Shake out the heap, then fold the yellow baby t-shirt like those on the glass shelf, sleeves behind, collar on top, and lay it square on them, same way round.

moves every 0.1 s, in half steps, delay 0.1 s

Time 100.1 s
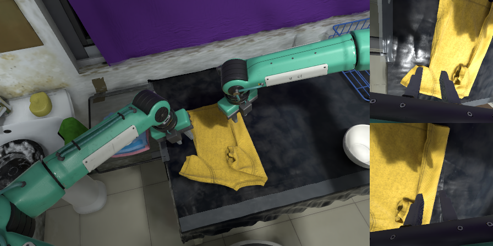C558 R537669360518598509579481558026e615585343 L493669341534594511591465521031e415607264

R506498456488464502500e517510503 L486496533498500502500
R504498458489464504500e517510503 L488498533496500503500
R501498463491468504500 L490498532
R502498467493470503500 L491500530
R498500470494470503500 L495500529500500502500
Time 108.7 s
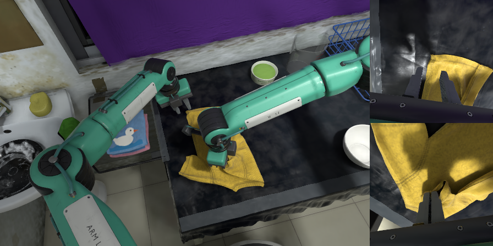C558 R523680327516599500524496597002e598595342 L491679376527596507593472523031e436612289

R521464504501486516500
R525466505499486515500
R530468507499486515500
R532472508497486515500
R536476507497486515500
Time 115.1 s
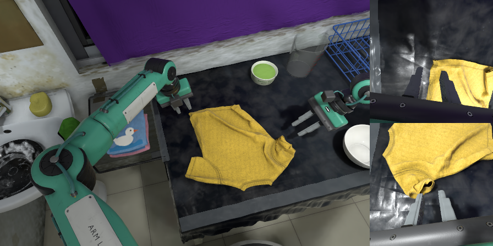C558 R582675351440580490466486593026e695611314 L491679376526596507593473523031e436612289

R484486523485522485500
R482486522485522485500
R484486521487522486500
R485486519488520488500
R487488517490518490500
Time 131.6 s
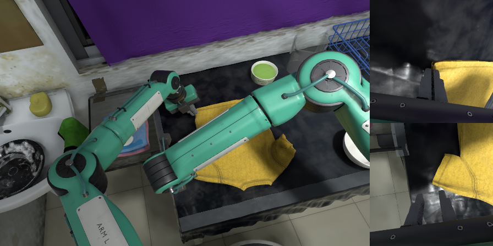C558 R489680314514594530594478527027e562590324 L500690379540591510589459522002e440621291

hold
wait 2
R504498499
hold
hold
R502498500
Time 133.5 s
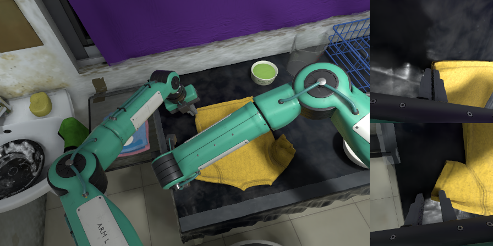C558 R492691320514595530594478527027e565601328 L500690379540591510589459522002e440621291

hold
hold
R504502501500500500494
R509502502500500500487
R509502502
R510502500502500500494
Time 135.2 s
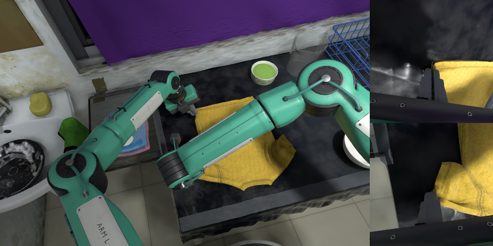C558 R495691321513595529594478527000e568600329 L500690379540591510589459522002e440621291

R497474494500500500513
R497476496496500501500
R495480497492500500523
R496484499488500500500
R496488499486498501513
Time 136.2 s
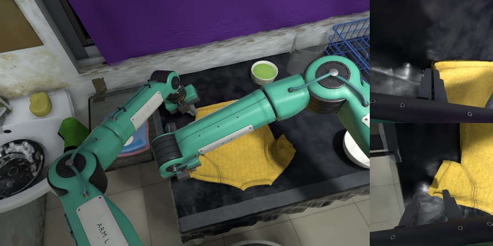C558 R493684320514598515594482530040e570600331 L500690379540591510589459522002e440621291

hold
R504506499501498504497
R506516501499496506500
R509526502500492508500
R509528502500492508500
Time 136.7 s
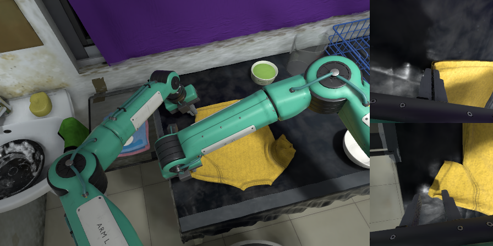C558 R493686321511598515593485532037e572601332 L500690379540591510589459522002e440621291

R507526503500492508500
R505522503499494506500
R504512499
hold
hold
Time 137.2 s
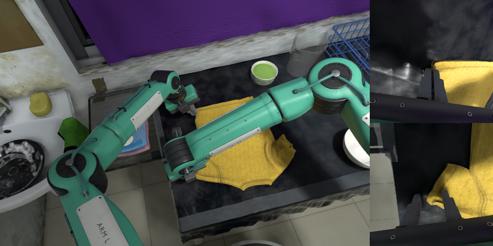C558 R494692321505599515592489537037e575604334 L500690379540591510589459522002e440621291

R504498499500500500493
R506500499500500500486
hold
R506498501500500500490
R506498501500500500490
R506500501500500502496
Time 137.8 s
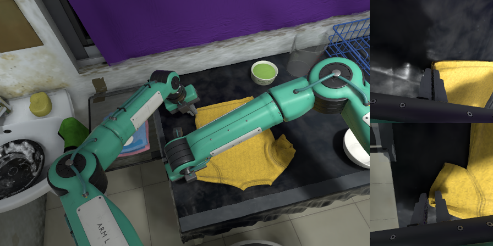C558 R495692321505599515592489537013e576604334 L500690379540591510589459522002e440621291

hold
R506500499500500500495
R506500499
R506500499
hold
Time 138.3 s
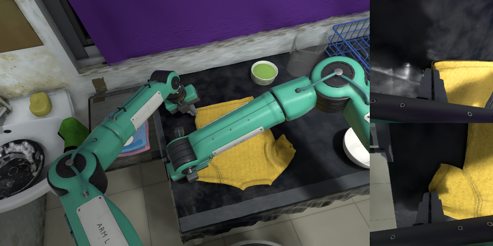C558 R496692322505599515592490537002e577604335 L500690379540591510589459522002e440621291

hold
hold
R506490499498500502500 L502494500499500504500
R508478500497500507500 L504490499498500509500
R511466502496500511500 L506484499496500513500
R513460504494502513500 L506482499496500513500
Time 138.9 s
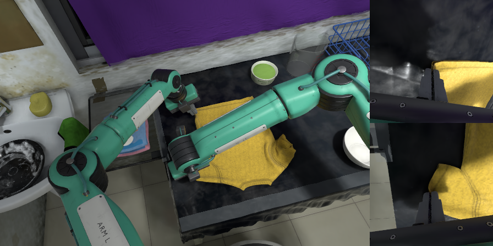C558 R497690322502599514592493538002e581602337 L500689379536593509590463522002e441619292

R515458501494502513500 L506482501497500515500
R516460501494502513500 L506486501497500515500
R519464503494500511500 L508486500498500513500
R521468504496500511500 L508488499498500513500
R525472505496502511500 L510488500498500513500e523480516
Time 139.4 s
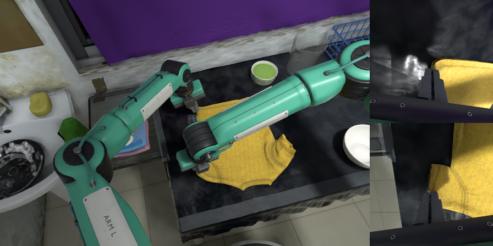C558 R500680323491599509593505537002e591599340 L501685380525596506594474523002e445615295

R529472505496502511500 L513488502496500513500
R532474506496500511500 L513488502496500513500
R534478506496500511500 L513490502496500513500
R534480506496502511500 L513492502498500513500
R536480507496502511500 L515494501498500513500
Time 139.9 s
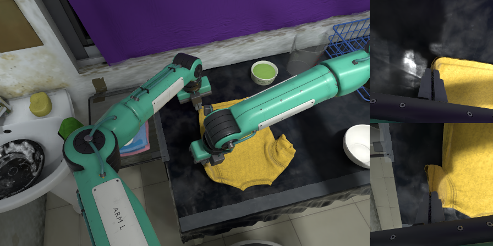C558 R508674325481598506592515536002e605597343 L504683381514599504596485524002e450610299

R538482509494502511500e560498505 L516492501496500513500
R540484509494502511500 L516492501496500513500
R542488508494500511500 L515494503498500513500
R542492508496500511500 L515496501498500513500
R540496509496502511500 L516498501496500513500
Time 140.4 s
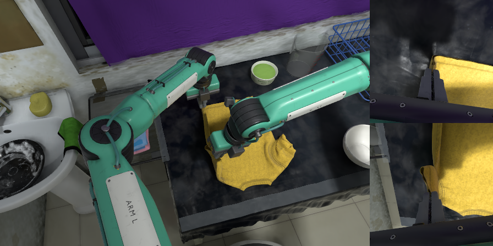C558 R518670327471596502591526533002e622596345 L508682382503600501597497524002e458607303

R540500509496502511500 L516498501496500513500
R542504508494502511500 L515500501498500513500
R540506507494500511500 L515500501498500513500
R538506507494500511500 L515500501496500513500
R536506507496502511500 L513502502496500513500e545498514
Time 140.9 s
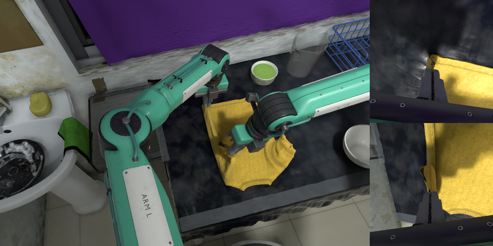C558 R530670330461592497587538531002e643602343 L513682382491600498597510524002e469606308

R534510506496502511500 L513502502498500513500
R531514504496502511500 L512502500498500513500
R529516505494502511500 L510504500498500513500
R527520505494500509500 L510506500498500511500
R525522503496500509500 L508508500496500511500
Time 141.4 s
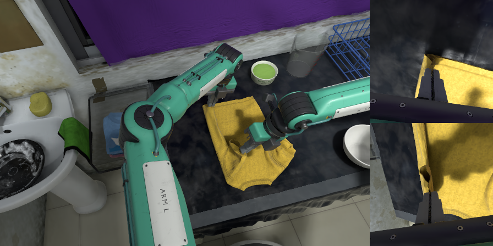C558 R538674332452588495584547527002e655607340 L516683383480598496595520524002e477606310

R521524502496502511500 L506508501496500513500
R517526503494502511500e532522486 L506510499498500513500
R515530501494502511500 L504510497499500515500
R510534500494500513500 L502512498497500515500
R510536500494500513500 L504510499496500513500
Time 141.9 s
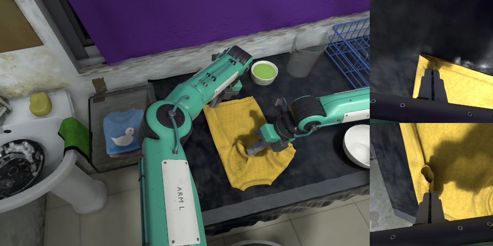C558 R544681334444582491579557524002e664614336 L518686384469595493592531523002e486609312

R508532500496502511500 L504508499498500513500
R506524501496502509500 L502506498498500511500
R502512500
R500504498
hold
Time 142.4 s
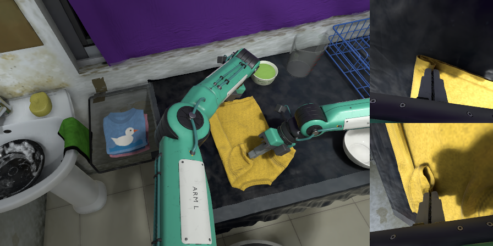C558 R546689334436576488573565521002e669621333 L519689384460591490589541522002e494612313

hold
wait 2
R497496496 L497498496
R495496497 L497500494
R495498497
L497498496
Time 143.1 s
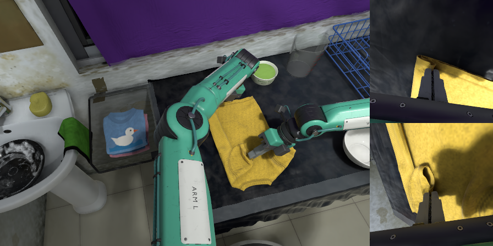C558 R545688334437576488574564521002e669621333 L518689384461591490589541522002e493612313

hold
hold
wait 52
R502498498 L504498499
R506500499 L508500500
R508500500 L510500500
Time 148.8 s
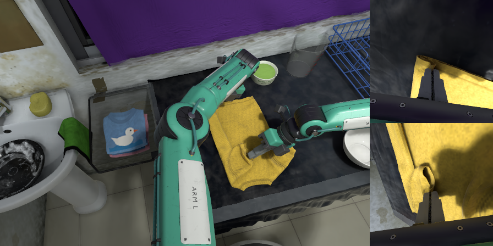C558 R546689334437576488574564521002e669621333 L519689384461591490589541522002e493612313

R506500499 L510500500
R502500498
R500500498
hold
hold
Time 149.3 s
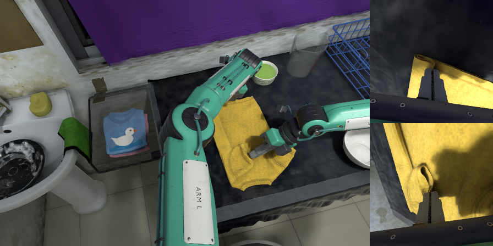C558 R547689335437576488574564521002e670621332 L520690385461591490589541522002e496613313

L499498496
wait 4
R500496498500500500510 L500496498500500500510
L500496498500500500511
R502496498
R502494498500500500506 L499496496500500500507
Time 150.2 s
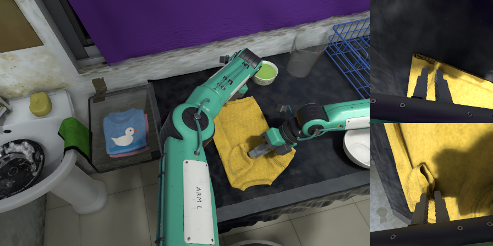C558 R547689335437576488574564521012e670621332 L521690385461591490589541522013e496613313

R502492498 L501494496
R502492500 L502492498
R506492501 L504488499
R510490500 L508484500
R516488501 L513478502
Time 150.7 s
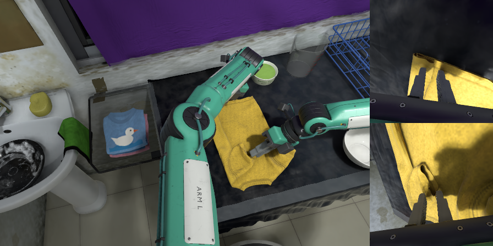C558 R549687335437576488573565521018e672620331 L522687385461591490589541522020e497612313

R521486502500500500503 L515474501502500500503
R521484504 L514472499e519488503
R521484504e517488491 L510474498e518486501
R523484506502500498500 L503474495500498498497
R523484506 L496476491501496494496
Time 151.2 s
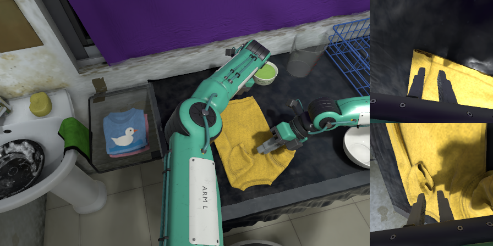C558 R554684337437576488573565521021e677618328 L525682386461591491589541522023e500609313

R523484506501500496500 L491476485504492489500
R526482507499500494503 L490474481505488485500
R528482509499500492500 L487476476507486482500
R528482509500502492500 L488476472508484478496
R526482509500502490500 L488474470510482476500
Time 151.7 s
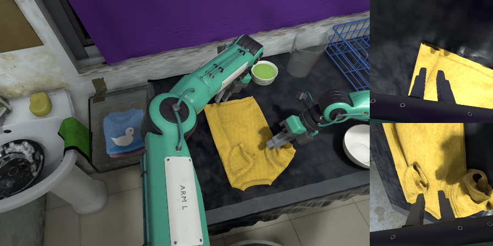C558 R562679339441580488577560520024e683614325 L523675381475597492590526534015e483601311

R529482511500500490503 L486476468509480474500
R527482511500500490500 L486476470509480474500
R526484509500502490500 L486478470510480476497e426488473
R524484508500502492500 L488480472508482478500
R522486508500500492503 L491482473506484478500
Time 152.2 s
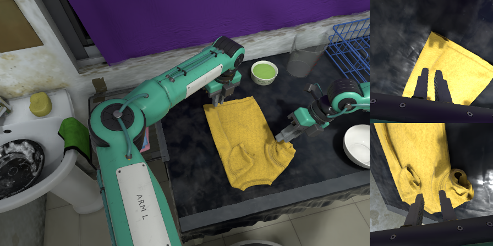C558 R569675342447584489582554519027e685611323 L520670374496600498587504550012e464598306

R518488507500500492500 L492484477505488483500
R511490506 L491488483506490487500
R506494501 L496492491
L499496494499498496503
hold
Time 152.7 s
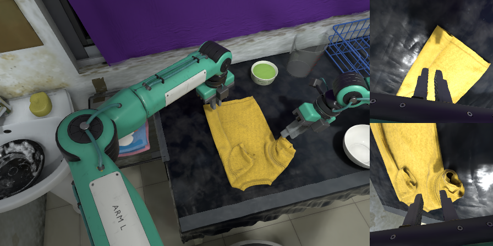C558 R573673344451586489584551519030e687609322 L519667370508600503582492557012e452598300

L498500498500500500495
R498498498
hold
hold
R504500497500500498500 L506500489502502498500
R506502499 L514502479502504498500
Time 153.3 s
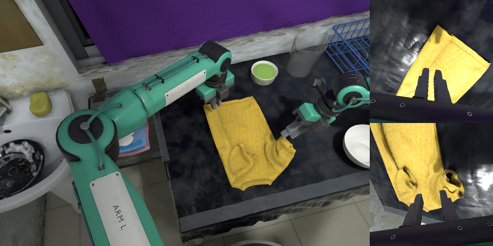C558 R573673344451586489584551519030e687609322 L519667370508600502581492557010e452598300

R510502498502500498500 L523502471501506496500
R512504498501500496503 L529504468503506493503
R514506497501500496500 L532506463503508493500e493506497
R514506499501500496500 L535506459503508493494e495500497
R516506499e502494498 L539506458505508493500
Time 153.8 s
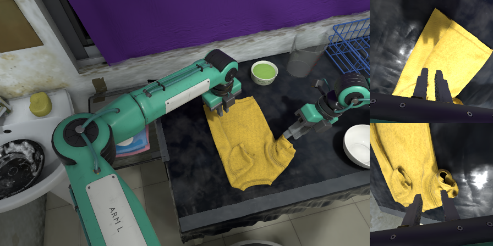C558 R576675344453588489586548520033e688609320 L526668362513599504584487552013e450599299

R516506497501500496500e502494498 L540506456505510493500
R516506497501500496500 L540506456504510491500
R514510497501500496500 L540510454502510491500
R514510499501500496500 L542510455502510491500
R514510497501500496503 L543510457505510493495
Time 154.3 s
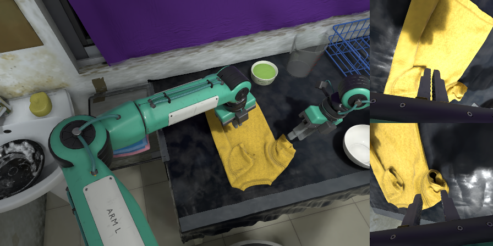C558 R580677344456589490587545520033e690608319 L536671352520598506587480545004e449600298

R512508498 L541510460505508493500
R510508498502500498500 L538512464502508491500
R506510499 L537514469502508491500
R504510497 L534516473503508493500
R499510496 L532520478503508495500
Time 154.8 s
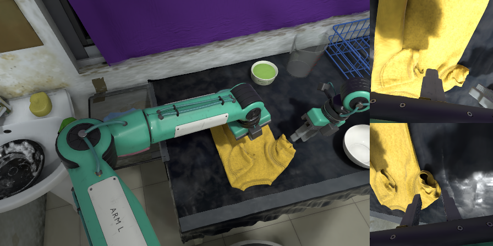C558 R583680344458590491588543520036e691609318 L547674342527596507589472537000e450604299

R497510496 L533528480503508495500e516518511
R495512497 L533536481505508495500e518524509
R493514497 L530540486505508495500e518530509
R491514496 L526538489503506495500e516530507
R489514496 L519532492e516522507
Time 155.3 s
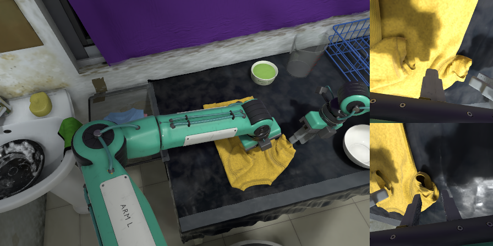C558 R583684344458590491588543520036e690610319 L556683338531595509590467529000e454610301

R491516496 L511526496502502498500
R491514498 L508518499
R489510498 L506512499
R491510496 L504512499
R493510495 L502510500
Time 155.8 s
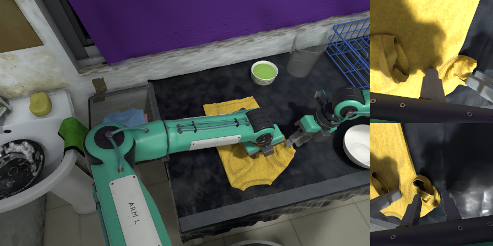C558 R580688344458590491588543520036e688612321 L560690337533594509590466527000e457614303

R495508497 L502508500
L500502498
R498500498
hold
hold
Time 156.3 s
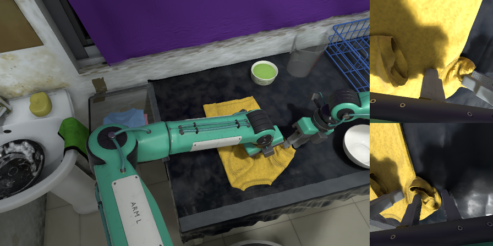C558 R579690343458590491588543520036e687613321 L560691337533594509590466527000e457615303

hold
R497498496500500500493
R497500496500500500485
R495502497
R496504499500500498493
hold
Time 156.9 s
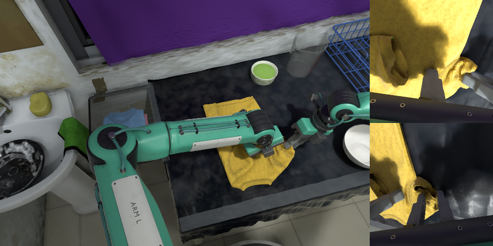C558 R579691343459591490588542520014e686613322 L560691337533594509590466527000e457615303

R497502496500500500494
R497502496
R495502497502500500495
R495502497
R495502497500500500500
